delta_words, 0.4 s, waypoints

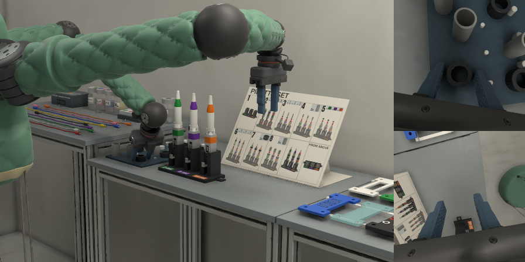R 203 317 1835, 0 100 0, -71 0 -70, 46. L -200 566 2266, -27 82 51, 88 0 47, 49. Camera 591, 0 20 98, 100 0 0

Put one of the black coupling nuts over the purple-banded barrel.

R right 0 L right 0 tipaway 0 close 38
